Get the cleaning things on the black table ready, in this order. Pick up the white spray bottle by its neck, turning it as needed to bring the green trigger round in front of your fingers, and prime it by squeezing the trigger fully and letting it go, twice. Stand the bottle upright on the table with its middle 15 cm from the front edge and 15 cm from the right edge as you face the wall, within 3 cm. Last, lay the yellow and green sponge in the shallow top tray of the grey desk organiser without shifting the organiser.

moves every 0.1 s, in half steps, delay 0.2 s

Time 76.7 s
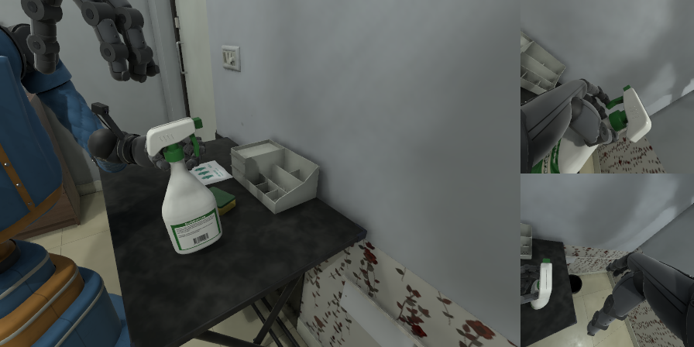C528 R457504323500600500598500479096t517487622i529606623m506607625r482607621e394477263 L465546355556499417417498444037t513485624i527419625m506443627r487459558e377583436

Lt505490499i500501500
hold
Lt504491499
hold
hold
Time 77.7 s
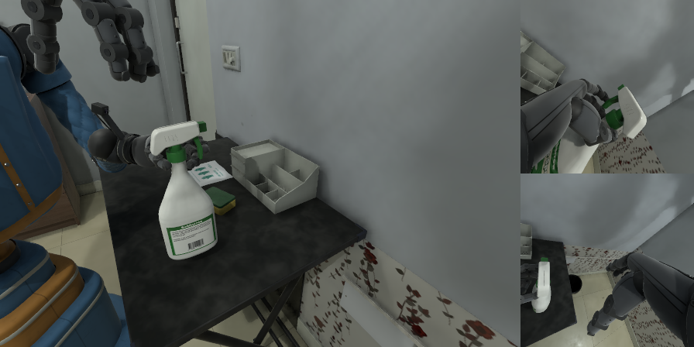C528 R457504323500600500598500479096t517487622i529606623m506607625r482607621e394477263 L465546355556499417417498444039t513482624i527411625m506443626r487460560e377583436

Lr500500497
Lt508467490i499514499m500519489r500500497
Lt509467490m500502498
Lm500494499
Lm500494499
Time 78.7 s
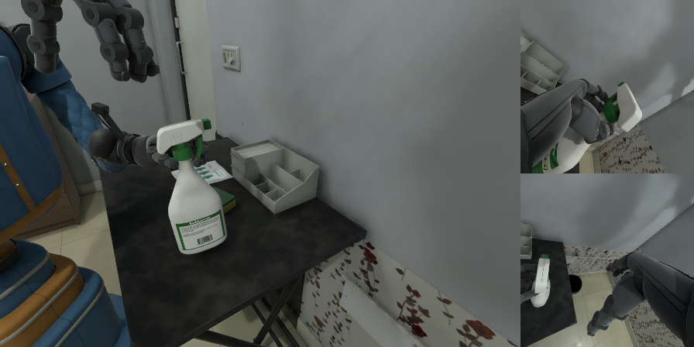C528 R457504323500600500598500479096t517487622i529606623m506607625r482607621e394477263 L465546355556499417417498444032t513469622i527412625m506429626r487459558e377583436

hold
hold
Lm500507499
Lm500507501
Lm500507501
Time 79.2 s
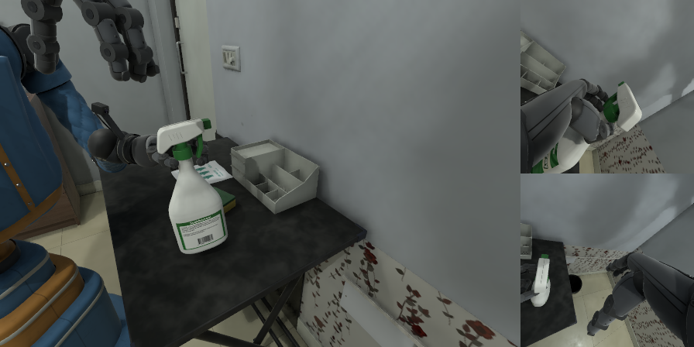C528 R457504323500600500598500479096t517487622i529606623m506607625r482607621e394477263 L465546355556499417417498444036t514469621i527412625m506422625r487459558e377583436

Lm500507501
Lm500508500
Lm500509499
Lm500510498
L498494499501500498500
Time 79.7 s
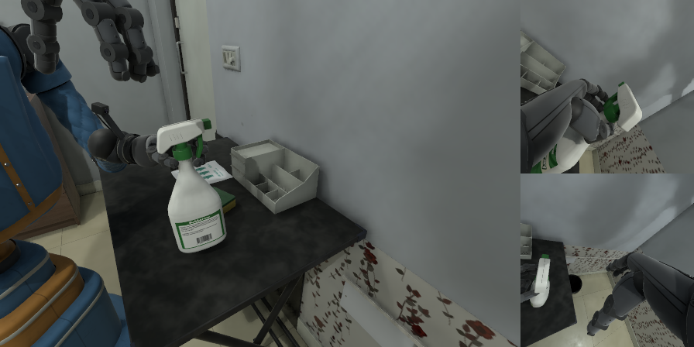C528 R457504323500600500598500479096t517487622i529606623m506607625r482607621e394477263 L465546355556499417417498444032t514470621i527412625m506430627r487459558e377583436

hold
L497494501
hold
hold
Lt503503502i500500499m500508497r500501508
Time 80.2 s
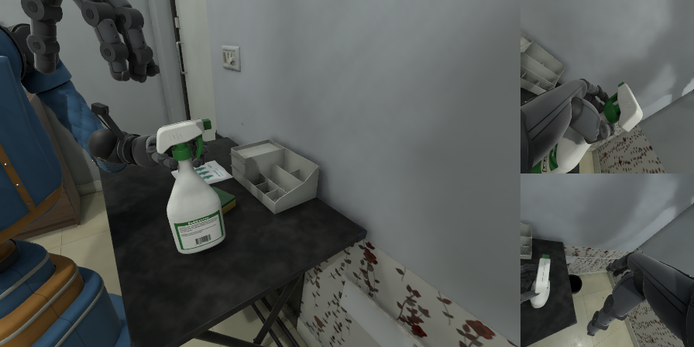C528 R457504323500600500598500479096t517487622i529606623m506607625r482607621e394477263 L465546355556499417417499444032t514470622i527413625m506432627r487459558e377583436

Lt503499501i500502500m500510496r500501507
Lt504492499i499506500r500500502
Lt506485497i499512501m500502499r500500497
Lr500500497
Lr500500497
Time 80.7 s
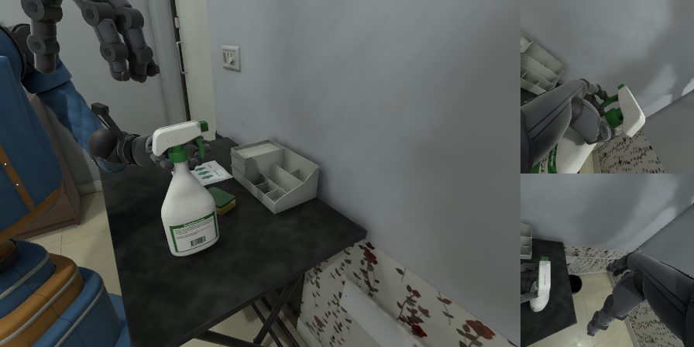C528 R457504323500600500598500479096t517487622i529606623m506607625r482607621e394477263 L465546355556499417417499444039t513479624i528408624m506438625r487460564e377583436

Lr500500497
Li500501500
Lt504490498
hold
Lt504492499i499505501
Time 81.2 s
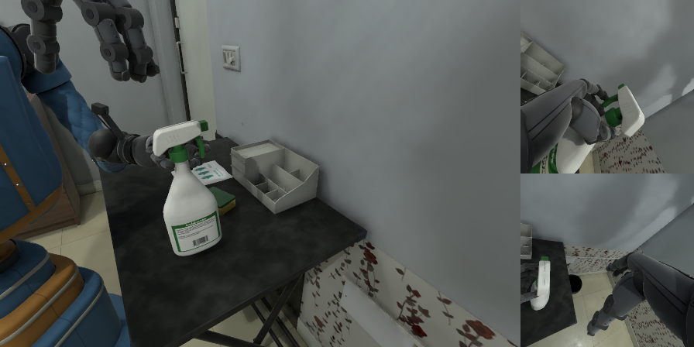C528 R457504323500600500598500479096t517487622i529606623m506607625r482607621e394477263 L465546355556499417417499444039t513477623i528407624m506437625r487460559e377583436

hold
hold
hold
hold
hold
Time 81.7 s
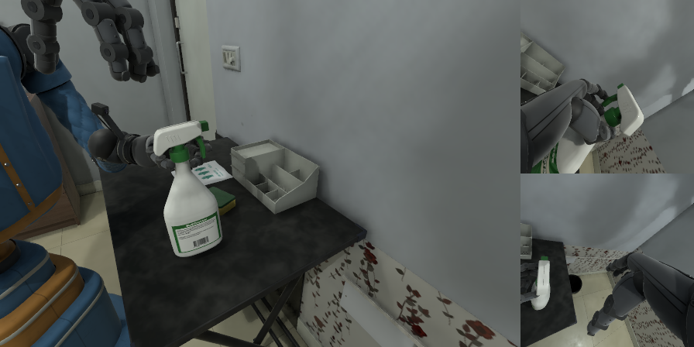C528 R457504323500600500598500479096t517487622i529606623m506607625r482607621e394477263 L465546355556499417417499444039t512477623i528405624m506436626r487460559e377583436

hold
L497510494498500504500
L497526489497500505500
L495530488e489504494
L496524491499500502500
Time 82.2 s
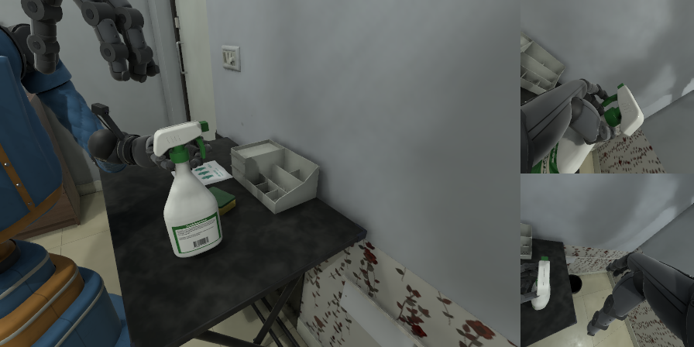C528 R457504323500600500598500479096t517487622i529606623m506607625r482607621e394477263 L465547355556500417417498444039t512477623i528406624m506436626r487460559e377583436

L497520496
L498514499499500502500
L497504501
hold
hold
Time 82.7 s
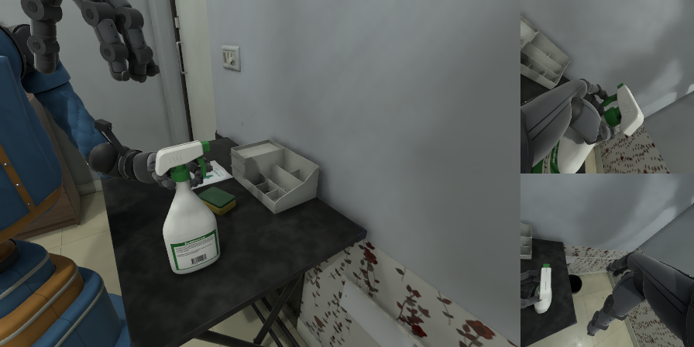C528 R457504323500600500598500479096t517487622i529606624m506607625r482607621e394477263 L465555353556500417417495444039t512477623i528406624m506436626r487460559e373584434

L497502501t503494499i500504500m500502499
Lt501498500i500501500m500501500
Lt500501500i500499500m500499500
Lt499502500i500499500m500499500
Lt499502500i500498501m500498500
Lt500503500i500498500m500498500
Lt501507500i500496500m500493499r500500501
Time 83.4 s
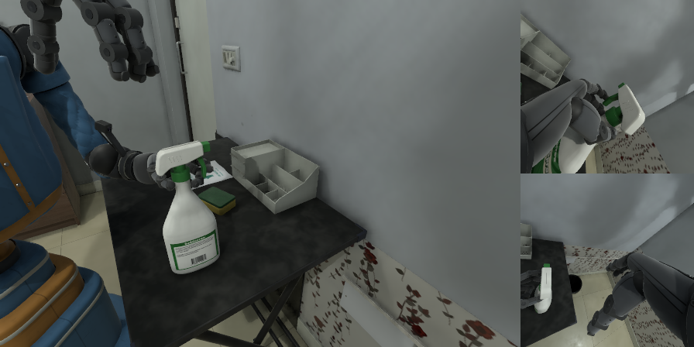C528 R457504323500600500598500479096t517487622i529606623m506607625r482607621e394477263 L465555353556500417417495444043t513478623i528404624m506434626r487460559e373584434

Lt502514500i500495500m500484499r500500504
Lt503518500i500495500m500477499r500500505
Lt502519500i500495499m500477499r500500505
Lt502516500m500478499r500500504
Lt501515498m500483499
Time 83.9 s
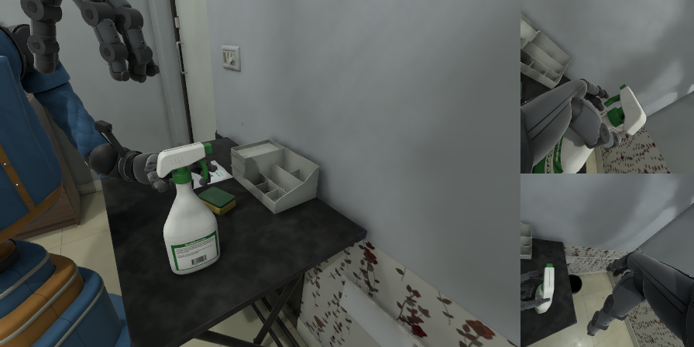C528 R457504323500600500598500479096t517487622i529606623m506607625r482607621e394477263 L465556353556500417417495444074t515495624i529396624m506414625r487460563e373584434

Lm500490500
hold
hold
L497496501
L496496503
hold
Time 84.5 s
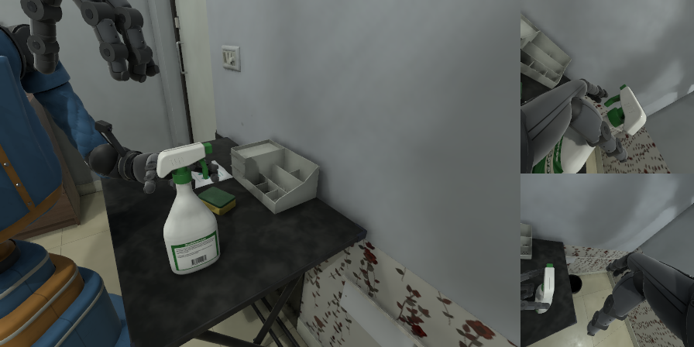C528 R457504323500600500598500479096t517487622i529606623m506607625r482607621e394477263 L465556353556500417417495444096t516513622i529394623m506393625r487460566e373584434

hold
L497498501
L495498504
L484496521
L472496539
L466498554504500502500
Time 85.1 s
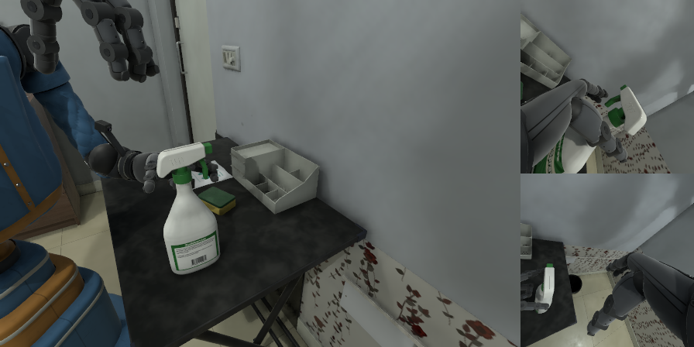C528 R457504323500600500598500479096t517487622i529606623m506607625r482607621e394477263 L464556354556500417417495444096t516513622i529394623m506393625r487460566e372584435

L468500560508500506500e486486568
L480500555515498515500e510480562
L493502546521494520500e530478546
L502502535524494522500
L504502530526496523500
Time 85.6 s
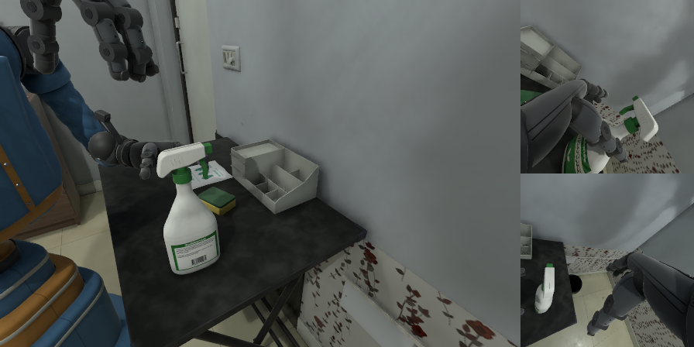C528 R457504323500600500598500479096t517487622i529606623m506607625r482607621e394477263 L457556367556509418418493443096t516513622i529394623m506393625r487460566e368582450

L508502527528496524500
L510502528528496524500
L511502526526494523500
L509504525526494523500
L509504525527496526500e555480491
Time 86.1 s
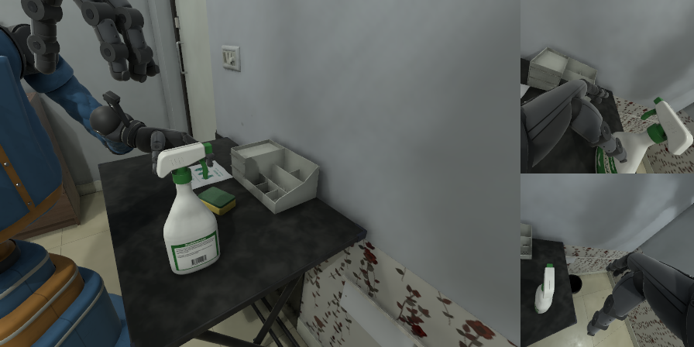C528 R457504323500600500598500479096t517487622i529606623m506607625r482607621e394477263 L459559377555541427423490437096t516513622i529394623m506393625r487460566e380577454

L509502525527496526500e558476490
L511502526526494523500
L509504525526494523500
L509504525526496523500
L510504524526496523500
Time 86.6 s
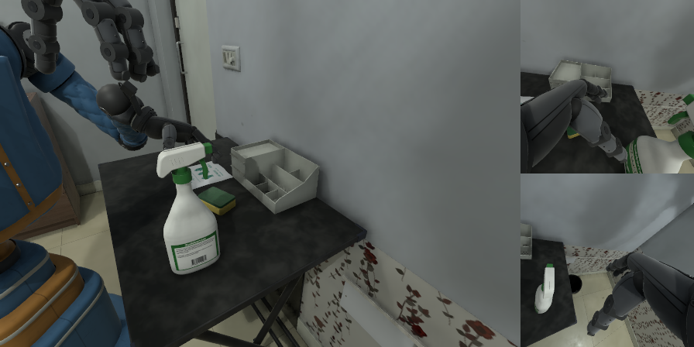C528 R457504323500600500598500479096t517487622i529606624m506607625r482607621e394477263 L462562384545568443429490431096t517513622i529394623m506393625r487460566e393571452

L509502521521496520500
L507498508517500514500e546460507
L505498503516500513500e573404555
L507504520518494517500e577376568
L509510534523492521500e562386545
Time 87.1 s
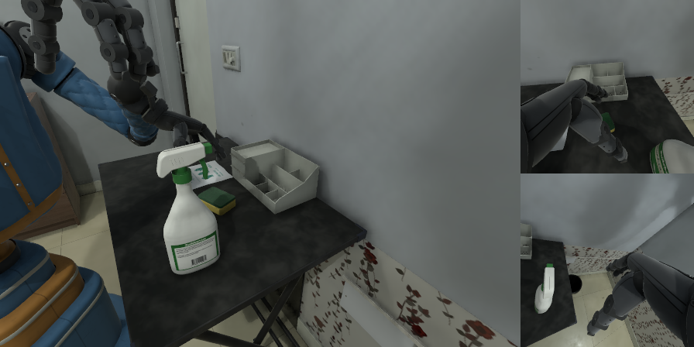C528 R457504323500600500598500479096t517487622i529606623m506607625r482607621e394477263 L465564390532586461432492427096t517513622i529394623m506393625r487460566e405564449

L511512531523494524500e552400521
L513510527525496525500e545410506
L511512526525496525500e536426492
L510518524525496525500e530442482
L509532521523496521500e525456479
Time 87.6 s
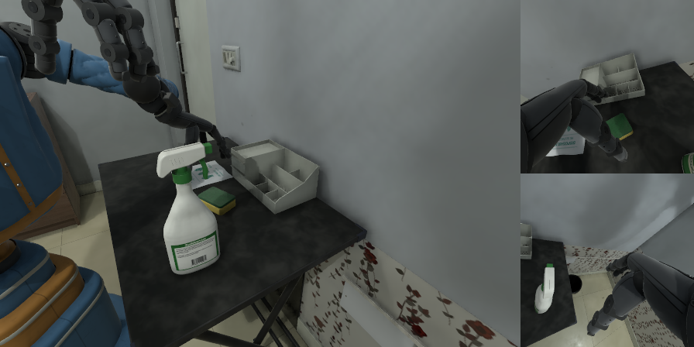C528 R457504323500600500598500479096t517487622i529606623m506607625r482607621e394477263 L467567398516597482438496422096t517513622i529394623m506393625r487460566e421535460

L507548517517496516500e517472482
L503552511511498508500e510486485
L500542504505500503500e508490489
L498526499e506492494
L496510498
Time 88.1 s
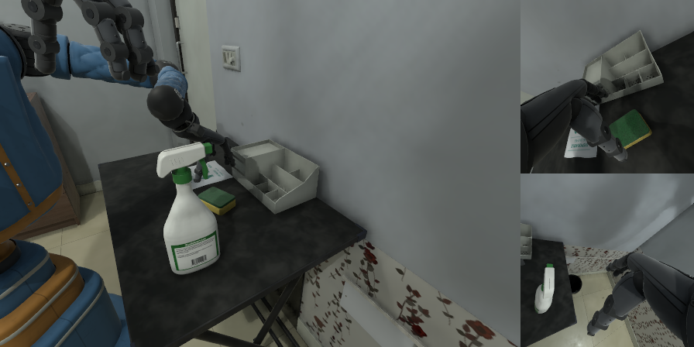C528 R457504323500600500598500479096t517487622i529606623m506607625r482607621e394477263 L469578404499600501441500419096t517513622i529394623m506393625r487460566e427525456

hold
hold
hold
L496518498t500495502i499505502m500505500
L496540498498502499500t500489502i499511502m500511500
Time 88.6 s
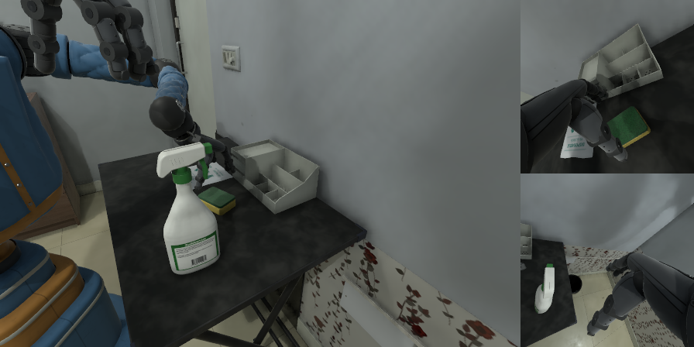C528 R457504323500600500598500479096t517487622i529606623m506607625r482607621e394477263 L469582404499600501441500419096t517513622i529394623m506393625r487460566e427524455

L495548497i499511501m500511500
L496546500500502500500i500504500m500504500
L496542498t500497500i500502499m500503500
L498536499t500497500i500499500
L496530500t500500499i500500499
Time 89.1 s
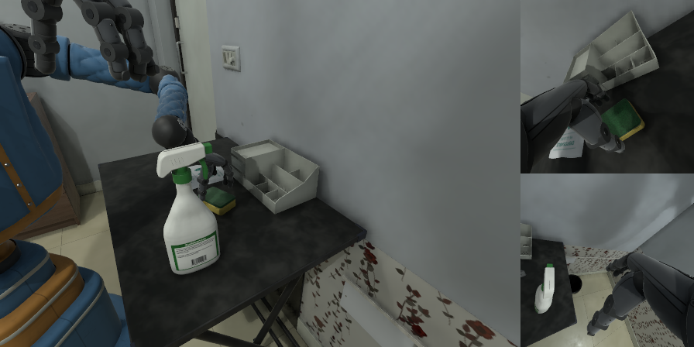C528 R457504323500600500598500479096t517487622i529606623m506607625r482607621e394477263 L469594403498600501440500420081t517502624i528405625m506404625r487460566e426529454

L497522501t500498500i500501500e499508493
L498512499t500501500e500500496
hold
hold
hold
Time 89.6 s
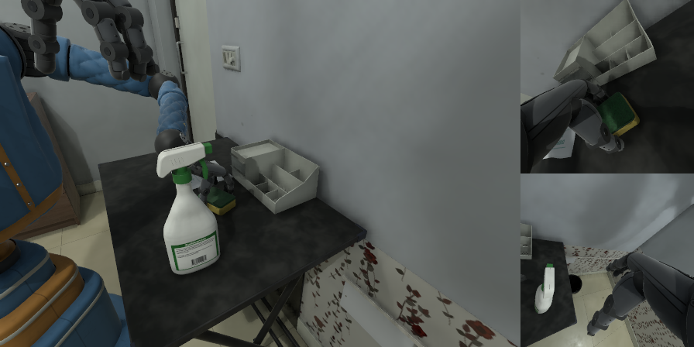C528 R457504323500600500598500479096t517487622i529606623m506607625r482607621e394477263 L469600403499600500440500420078t517500624i528406625m506406625r487460566e426532453

L497496501t500497500i500502500m500503500
Lt500492500i499508500m500508500
Lt500488500i499511500m500512500
Lt500489500i499511500m500512500
Lt500494500i500505500m500502500
Li500501500m500502499
Lt501492500i500503500m500504499r500500498
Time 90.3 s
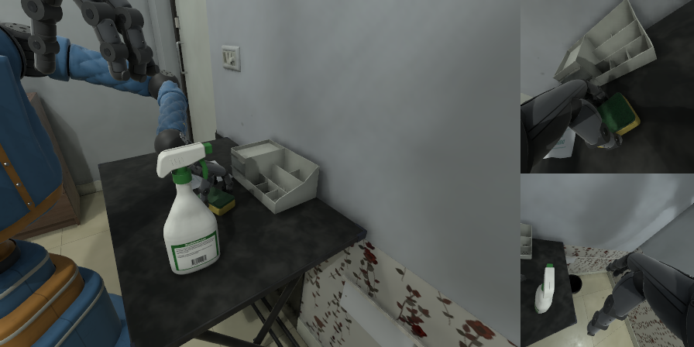C528 R457504323500600500598500479096t517487622i529606623m506607625r482607621e394477263 L469600403499600500440500420059t517492624i527416625m506416625r487460566e425532453

Lt501489500i500505500m500506499r500500497
Lt501489499m500506499r500500497
Lt500490499i500506499m500506499r500500497
Lt500491499i500506499m500506499r500500497
Lt500491499i499507499m500506499r500500497
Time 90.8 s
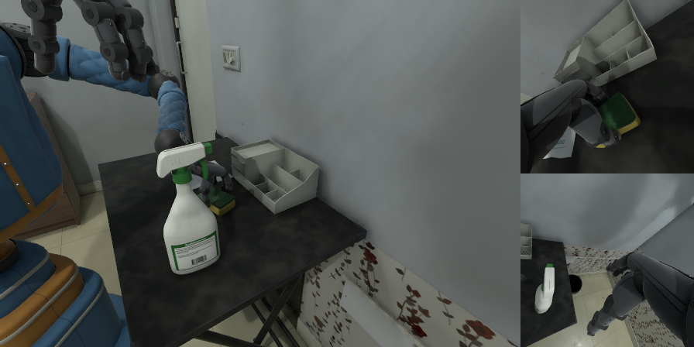C528 R457504323500600500598500479096t517487622i529606623m506607625r482607621e394477263 L469600403499600500440500420051t517487624i527419625m506419624r487460564e425532453

Lt501491499m500506500r500500497
L498496499498502499500t501491499i500506500r500499497
L498484499498510499500t501491499m500506499
L498470499500518500500i500505500r500499498
L498458499500528500500t500494499m500504499r500499499
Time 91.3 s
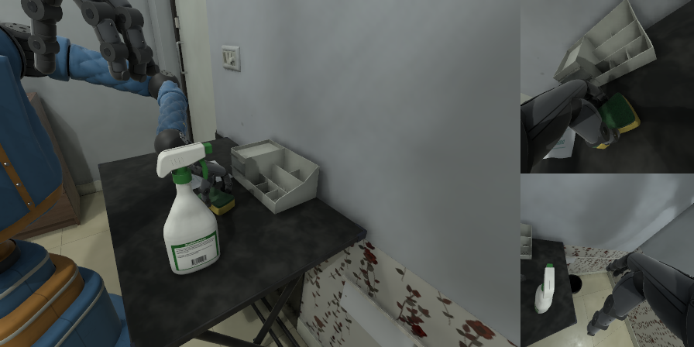C528 R457504323500600500598500479096t517487622i529606623m506607625r482607621e394477263 L469600403499600500439499421044t517483623i526423624m506423624r487460559e425531453

L497450501500534500500t500496500i500503500m500503500r500498500
L497446501500536500500t500497500i500502500m500502500r500499501
L499446502501536498500t500497500r500500503
L503448504500536500500t500497500r500501503e491464534
L505448507500536500500i500502500m500502500r500501504e487462536
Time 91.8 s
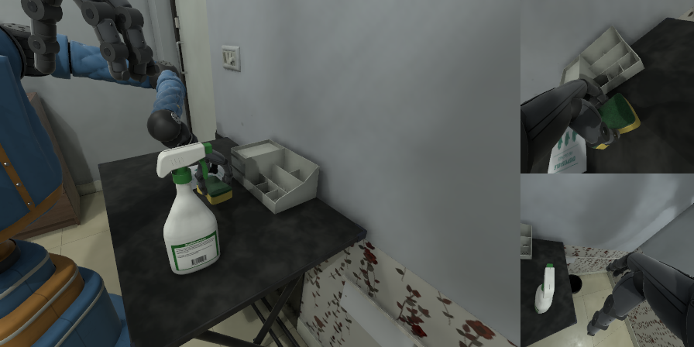C528 R457504323500600500598500479096t517487622i529606623m506607625r482607621e394477263 L468589403499600500420499439045t517485624i526423625m506424625r486458558e424525461

L506448510500536500500t500496500r500501503
L505448512500536500500r500501503
L508450515498536499500
L511452517498534499500t501493499i500503499m500503499
L509454516500532500500t501491499i500504499m500504499r500500499
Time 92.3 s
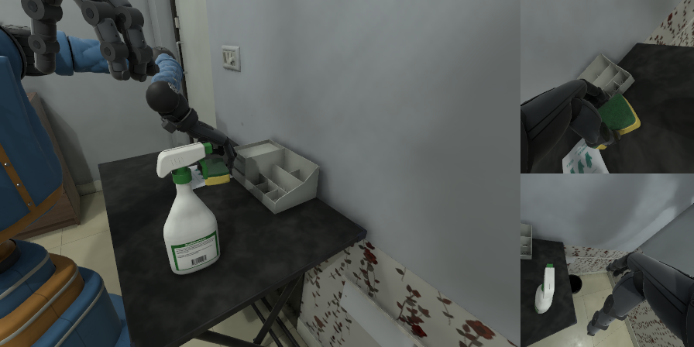C528 R457504323500600500598500479096t517487622i529606623m506607625r482607621e394477263 L470576406500600501405500470048t516487624i526423625m506423625r487459563e419516471

L508458515500530500500r500499498
L505470512500522500500m500504499r500500497
L503478506500514500500r500499497
L501488503500508500500t500494500
Lt500495500i500503500m500503500r500499500
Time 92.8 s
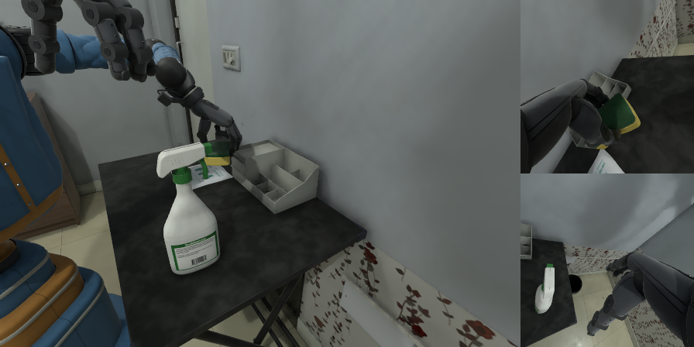C528 R457504323500600500598500479096t517487622i529606623m506607625r482607621e394477263 L473565410500600501400500498045t517485623i526423625m506423625r487459562e413511480

Li500502500r500500501
Lt501495500m500502500r500501502
Lt501496500r500501502
Lr500501502
L497496496
